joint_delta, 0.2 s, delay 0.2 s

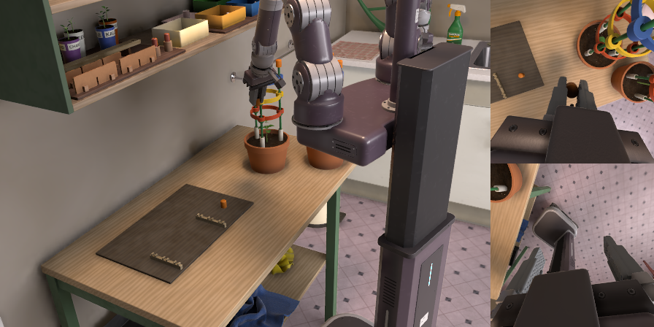R joints 72 -8 28 131 0 29 -36, 130 -406 401, 0 0 -100, -58 -82 0, 94. L joints -24 20 27 108 -5 2 17, 456 16 349, 37 -16 -92, -23 -97 8, 19. Torso joints 927. Base. Camera -712 1148 977, 65 -59 -47, -69 -72 -6

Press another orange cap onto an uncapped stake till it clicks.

R500500500500501500499500 L440513400384473736553481 B500500500
